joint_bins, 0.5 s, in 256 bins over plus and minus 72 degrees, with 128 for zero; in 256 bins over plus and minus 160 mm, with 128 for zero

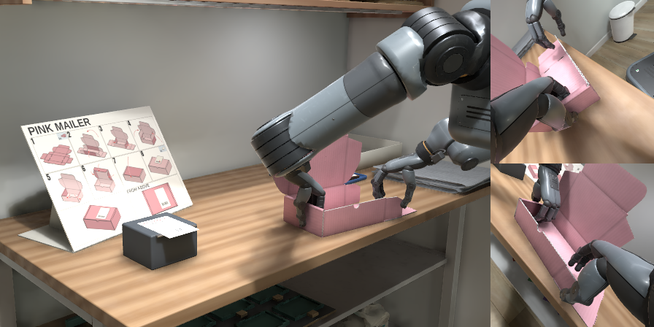R joints 30 59 -71 118 10 -40 57, 487 -78 857, 10 7 -99, 82 56 13, 48, tips 17 14 123, 26 79 125, 6 79 124, -15 79 121. L joints 27 49 -45 100 71 -64 -41, 514 167 823, -1 16 -99, -17 97 16, 4, tips 16 -42 122, 25 -62 123, 6 -63 123, -14 -63 121. Torso joints 716. Base. Camera -636 923 1292, 87 -44 -23, -45 -89 1

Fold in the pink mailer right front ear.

127 129 128 128 127 130 128 128 128 128 128 128 128 128 128 128 128 128 128 128 128 128 128 128 128 128 128 0 128 128 128 128 128 128 128 128 128 128 128 128 128 128 128 128
